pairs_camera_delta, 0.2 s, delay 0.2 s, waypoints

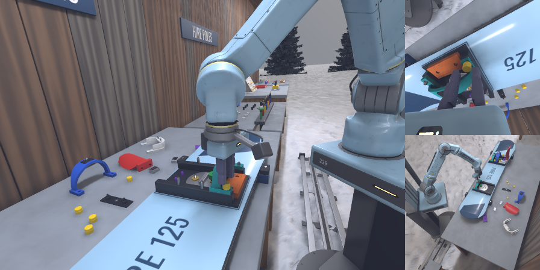R 44 88 422, 5 95 30, -61 27 -75, 23. Base. Camera 325, -7 -95 -30

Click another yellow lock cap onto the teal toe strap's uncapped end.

position x=-10 y=-33 z=-10 rotation rx=-0.1 ry=+0.1 rz=-0.6 grip=+4 | base forward=+0 left=+0 turn_left=-0.1
